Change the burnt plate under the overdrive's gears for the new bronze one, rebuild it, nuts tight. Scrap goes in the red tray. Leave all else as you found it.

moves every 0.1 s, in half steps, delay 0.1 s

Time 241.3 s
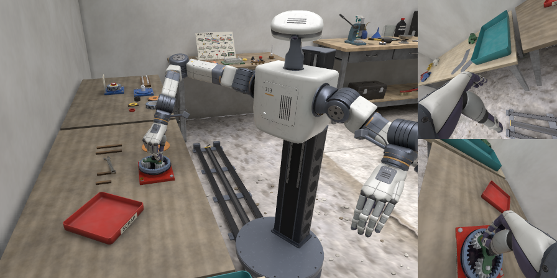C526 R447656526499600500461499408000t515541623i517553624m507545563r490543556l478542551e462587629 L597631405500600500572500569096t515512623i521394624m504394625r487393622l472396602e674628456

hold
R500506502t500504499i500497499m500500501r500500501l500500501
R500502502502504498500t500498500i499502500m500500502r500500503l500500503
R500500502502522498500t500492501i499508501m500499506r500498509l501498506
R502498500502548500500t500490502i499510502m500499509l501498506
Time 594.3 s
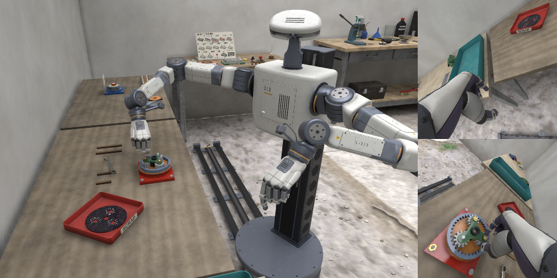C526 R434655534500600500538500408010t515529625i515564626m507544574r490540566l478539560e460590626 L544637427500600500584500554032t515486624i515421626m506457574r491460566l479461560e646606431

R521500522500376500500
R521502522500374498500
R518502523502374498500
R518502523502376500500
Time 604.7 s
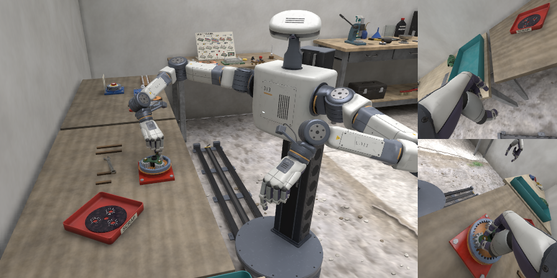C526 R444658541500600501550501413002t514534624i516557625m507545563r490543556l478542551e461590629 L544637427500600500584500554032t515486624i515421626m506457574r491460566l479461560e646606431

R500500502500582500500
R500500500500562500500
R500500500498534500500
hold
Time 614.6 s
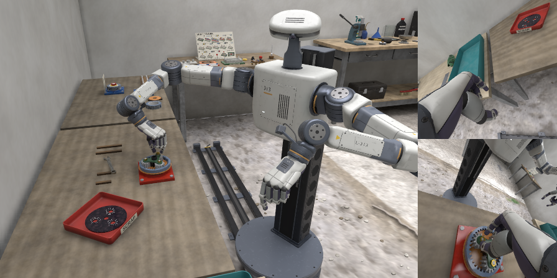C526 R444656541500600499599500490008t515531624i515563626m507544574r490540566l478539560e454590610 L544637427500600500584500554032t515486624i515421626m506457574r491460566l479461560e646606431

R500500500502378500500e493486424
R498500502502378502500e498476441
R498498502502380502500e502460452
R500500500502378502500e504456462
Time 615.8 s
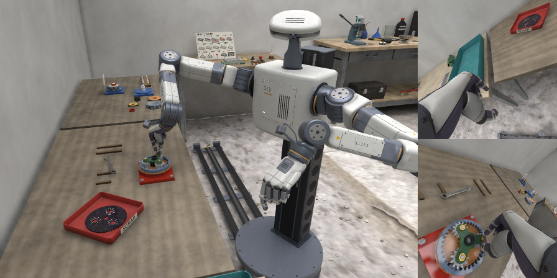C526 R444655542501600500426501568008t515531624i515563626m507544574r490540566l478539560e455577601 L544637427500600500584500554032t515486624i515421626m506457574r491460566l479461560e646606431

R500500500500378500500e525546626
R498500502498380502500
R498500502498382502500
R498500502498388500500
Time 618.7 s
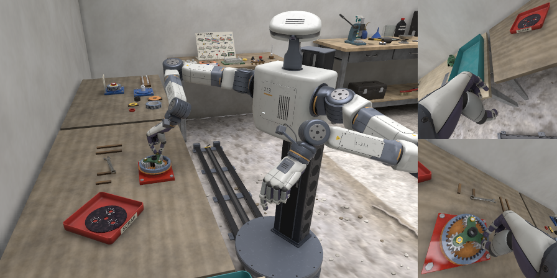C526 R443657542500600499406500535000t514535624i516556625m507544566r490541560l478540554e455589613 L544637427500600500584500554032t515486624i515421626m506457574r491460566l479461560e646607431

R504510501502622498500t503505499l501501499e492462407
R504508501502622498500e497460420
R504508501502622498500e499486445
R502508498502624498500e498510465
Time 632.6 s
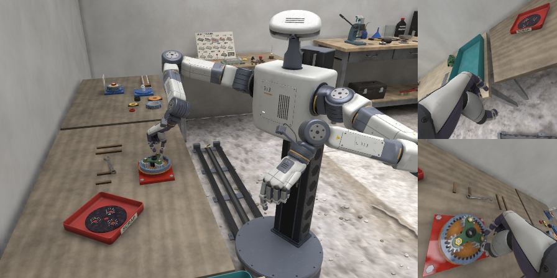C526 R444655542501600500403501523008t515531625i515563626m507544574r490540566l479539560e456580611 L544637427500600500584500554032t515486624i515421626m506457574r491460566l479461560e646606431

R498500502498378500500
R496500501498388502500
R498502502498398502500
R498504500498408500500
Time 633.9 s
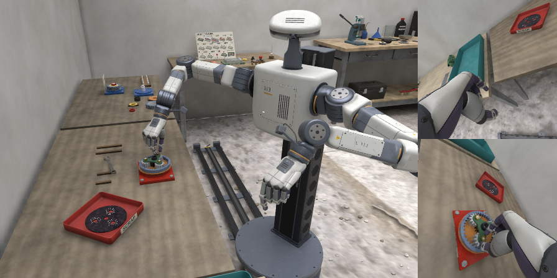C526 R443656542500600500453500412007t515531625i515563626m507544574r490540566l479540560e470591643 L544637427500600500584500554032t515486624i515421626m506457574r491460566l479461560e646606431

Rt500506500i501494500
R500502500t500504499i500496499
R500504500t501508497i501492497m500500498r500500498l500500498
R500508500m500500497r500500497
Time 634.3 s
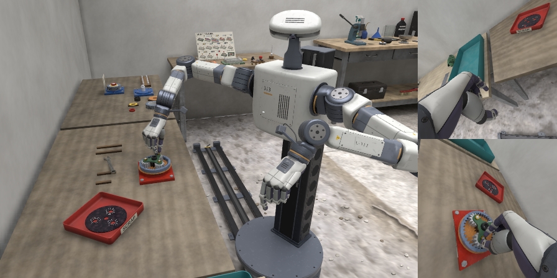C526 R443657542500600500453500412000t515537624i516557625m507544574r490540566l479539560e470591643 L544637427500600500584500554032t515486624i515421626m506457574r491460566l479461560e646606431

R500510500t501507498i501493498m500500497l500500497
R500512500500516498500t500505499m500500497r500500497
R500514500500540498500t500506498i501494498m500500497r500500497l501500498
R500514502502566498500m500500497r500500497l501501498
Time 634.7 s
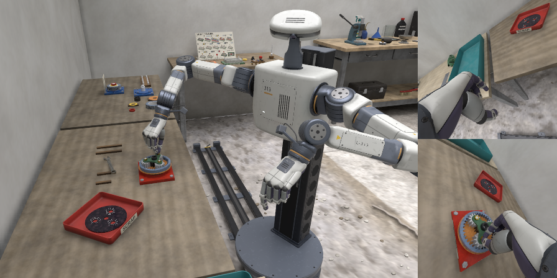C526 R443657542500600499447499415000t515541623i517553624m507544570r490540562l479540557e469591643 L544637427500600500584500554032t515486624i515421626m506457574r491460566l479461560e646606431

R500514502502586498500m500500497r500500497l501501498e471500456
R500514502500602498500e461496434
R500514502500614498500m500500497r500501497l500500498e450490412
R500514502500620500500e446484387
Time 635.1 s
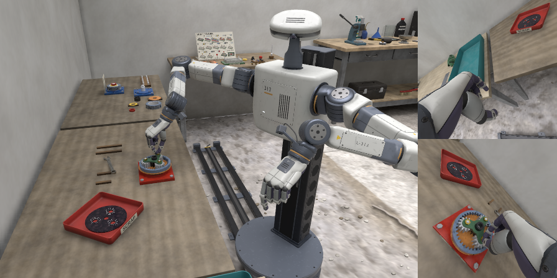C526 R443657542500600499409500459000t514541623i517553624m507544567r490540559l479540554e465591636 L544637427500600500584500554032t515486624i515421626m506457574r491460566l479461560e646606431

R500514502502624498500m500500497l500500498e450490378
R500514502502624498500e460494378
R502514502502624498500m500501498r499501499l500501498e469502385
R502514502502622498500e480492391
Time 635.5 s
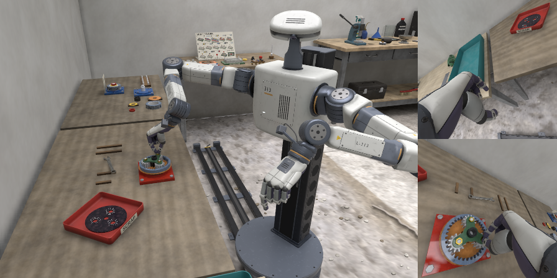C526 R443657542500600499408501540000t514541623i517553624m507544563r490541557l479541552e456588615 L545637427500600500584500554032t515486624i515421626m506457574r491460566l479461560e646606431

R502514500502622498500e489476401
R502514500502622498500r500502499e496472416
R502514500502624498500e500478431
R502514500500624498500e500496455
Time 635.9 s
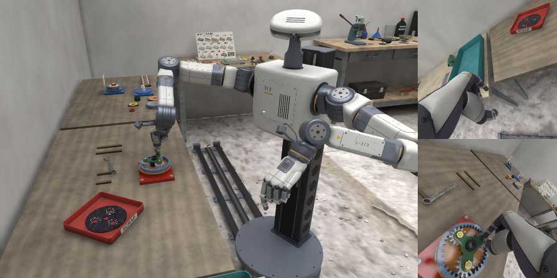C526 R443657542500600499467500594000t514541623i517553624m507545563r490543556l478541551e453584596 L545637427500600500584500554032t515486624i515421626m506457574r491460566l479461560e646605431

R502514500500624498500
R502514500500624498500
R502514498500624498500
R500514498500622498500
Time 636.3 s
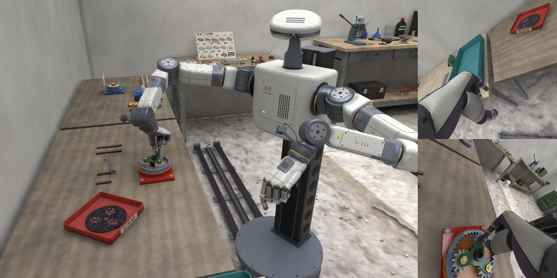C526 R444657542500600500548500588000t515541623i517553624m507545563r490543556l478541551e453584591 L544637427500600500584500554032t515486624i515421626m506457574r491460566l479461560e646606431

R500514498500622500500e500516545
R500514498500624500500e504512562
R500514498500624500500e509518581
R498514500498624498500e513522591
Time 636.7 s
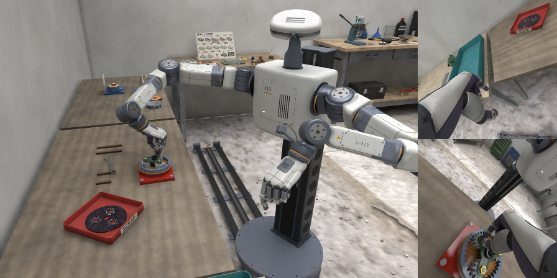C526 R444657542499600500597501524000t515540623i517553624m507545563r490543556l478541551e453587599 L544637427500600500584500554032t515486624i515421626m506457574r491460566l479461560e646605431

R498514500498624498500e520516599
R498514500500622498500
R498514500500624500500
R498514502500620500500
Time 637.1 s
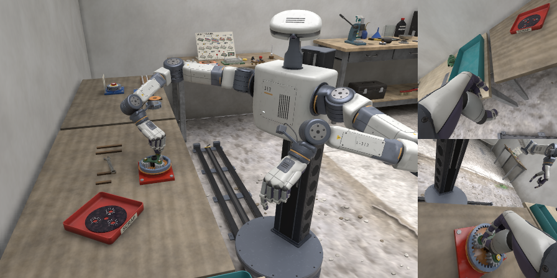C526 R444657541500600500583501445000t515540623i517553624m507545563r490543556l478541551e457589618 L545637428500600500584500554032t515486624i515421626m506457574r491460566l479461560e646606431

R498514502498614500500
R497514504500606498500
R497514504500590498500
R497514504500570498500
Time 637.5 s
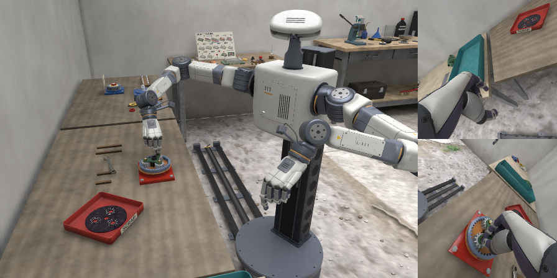C526 R444657541500600501523501403000t514540623i517553624m507545563r490543556l478541551e465591636 L545637427500600500584500554032t515486624i515421626m506457574r491460566l479461560e646606431

R499514504498542500500
R499514504500518500500
hold
R500514502502502498500
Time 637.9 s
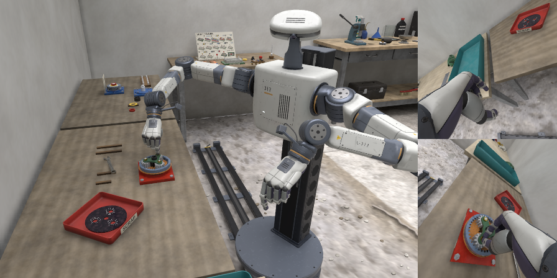C526 R443657541499600499498499400000t514540623i517553624m507545563r490543556l478541551e468592641 L545637427500600500584500554032t515486624i515421626m506457574r491460566l479461560e646606431

hold
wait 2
R499510504t502505499i501496499m500500501l500500501
R499506504500496498500t501500500i500501500m500499504r500498504l500500503
R500504502500476498500t501493501i499507501m499499509r500496505l501498507
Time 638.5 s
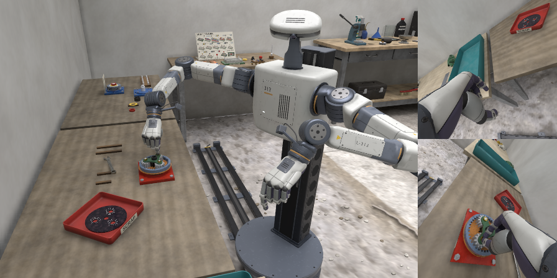C526 R443657541500600500498500400000t514541623i517553624m507545563r490543556l478541551e468592641 L544637427500600500584500554032t515486624i515421626m506457574r491460566l479461560e646606431

R500500502502452500500t500490501i498510501m500499506r500498508l500498505
R500496500502424500500t500489502i498510502m500500503r500499506
R500494500500402500500i499506501m500500502l500500502
R500494498498388498500t500498500i500501500r500500502
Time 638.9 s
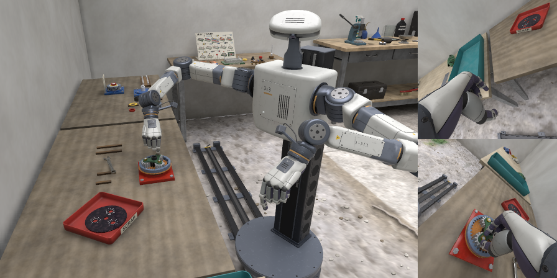C526 R443657542500600501526501403006t515532624i515562625m507544570r490540564l478539557e466592637 L544637427500600500584500554032t515486624i515421626m506457574r491460566l479461560e646606431

R500496498498380500500m500500502
R500498498500378500500t500501500m500500502l501500501
R500500498500378500500m500500502e464490390
R500500498502378500500l500500501
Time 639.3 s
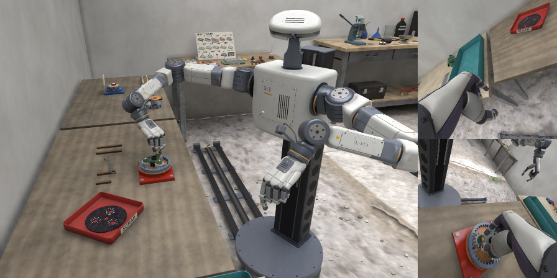C526 R443656542500600499587500450008t515530624i515563625m507544573r490540566l478540558e457591620 L544637427500600500584500554032t515486624i515421626m506457574r491460566l479461560e646606431

R500498500502378500500e481482399
R502500500502376500500
R500500502502378500500
R500500502502376502500
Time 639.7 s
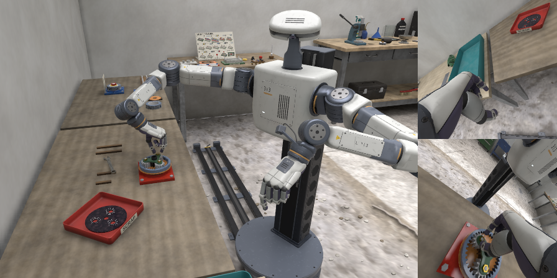C526 R444656542501600499595500530007t515531625i515563625m506544574r490540566l478540559e453588601 L544637427500600500584500554032t515486624i515421626m506457574r491460566l479461560e646606431

R498500502502378502500e500474451
R498500500500378502500e504456464
R498498500500378502500e507446481
R500498500500378500500
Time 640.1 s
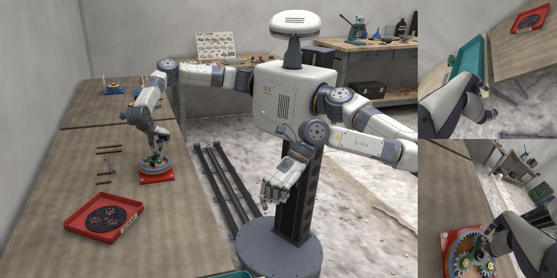C526 R444656542500600500541500591007t515531625i515563625m506544574r490540566l478540559e453584591 L544637427500600500584500554032t515486624i515421626m506457574r491460566l479461560e646606431

R500498502502378500500
R500500502500380500500e504480533
R500502502500378500500
R500500500500378500500
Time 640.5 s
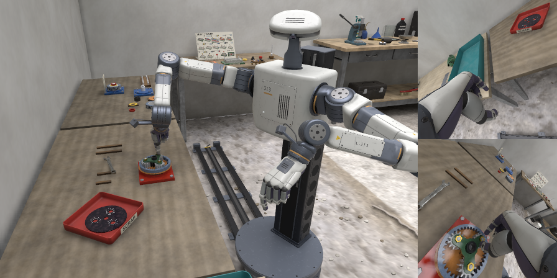C526 R443655542500600500461500592007t515531625i515563625m506544574r490540566l478540559e454578594 L544637427500600500584500554032t515486624i515421626m506457574r491460566l479461560e646606431

R500500500500378500500
R500500500498380500500e515538612
R500500502498380500500
R498500502498380500500e538556634
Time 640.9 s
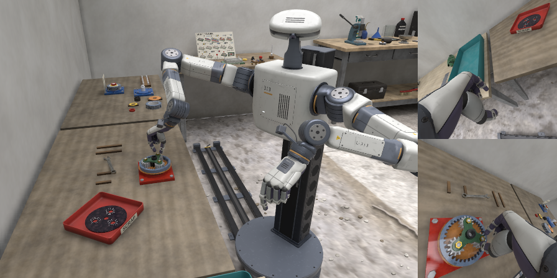C526 R444655542501600500406501533007t515531625i515563625m506544574r490540566l478540559e456578610 L544637427500600500584500554032t515486624i515421626m506457574r491460566l479461560e646605431

R498498500498380502500
R498502500498386502500
R498502502498396502500
R498506502498408500500
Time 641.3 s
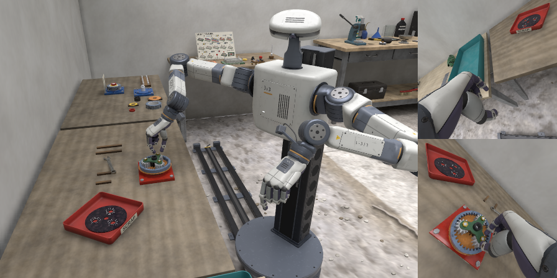C526 R444655542500600501411501454007t515531625i515563625m506544574r490540566l478540559e464588634 L544637427500600500584500554032t515486624i515421626m506457574r491460566l479461560e646605431

R498508502498422500500
R496506499498440500500
R496504499498466500500
hold
